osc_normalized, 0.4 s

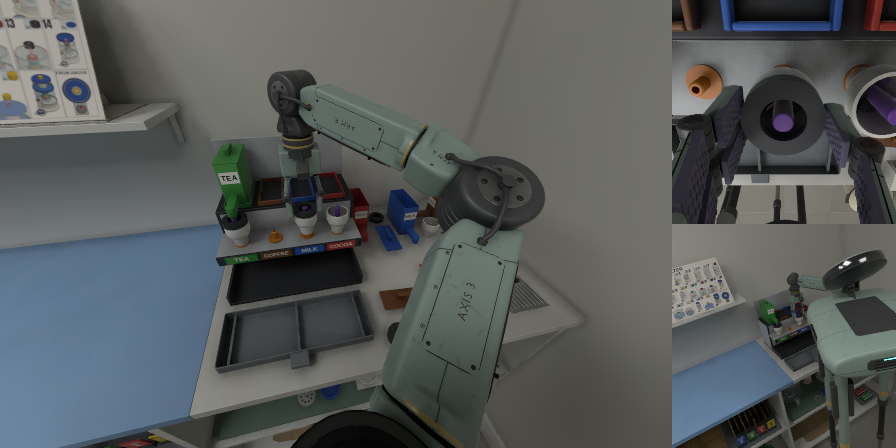R 677 204 238, 0 0 -100, 42 -91 0, 57. Base. Head 13 38. Camera 240 20 546, 77 18 -62, 23 -97 0

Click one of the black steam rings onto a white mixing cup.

[-0.001, 0.001, -0.051, 0.000, 0.000, 0.000, 0.20, 0.000, 0.000, 0.000, 0.000, 0.000]
